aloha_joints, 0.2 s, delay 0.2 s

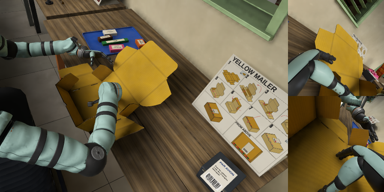R joints 57 36 -57 93 89 -62 -5, 478 -13 13, 1 3 -100, 21 98 3, 81, tips 13 -11 102, 18 88 105, 3 90 105. L joints 23 35 -12 89 124 -45 28, 542 157 107, -1 -100 -5, -100 1 9, 81, tips 13 11 103, 18 -89 104, 3 -90 105. Torso joints 219. Base. Camera 226 -663 776, 42 57 -70, 87 -49 12
[0.394, 0.610, -0.218, 1.551, 2.165, -0.785, 0.492, 1.00, 0.013, 0.011, 0.103, 0.018, -0.089, 0.104, 0.003, -0.090, 0.105, 0.990, 0.630, -0.997, 1.624, 1.548, -1.087, -0.082, 1.00, 0.013, -0.011, 0.102, 0.018, 0.088, 0.105, 0.003, 0.090, 0.105, 0.219, 0.000, 0.000, 0.000]

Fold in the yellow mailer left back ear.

[0.410, 0.598, -0.277, 1.583, 2.088, -0.711, 0.551, 1.00, 0.013, 0.010, 0.103, 0.018, -0.089, 0.104, 0.003, -0.089, 0.105, 0.983, 0.620, -1.004, 1.604, 1.548, -1.084, -0.098, 0.90, 0.013, -0.006, 0.103, 0.018, 0.089, 0.104, 0.005, 0.084, 0.107, 0.218, 0.000, 0.000, 0.000]
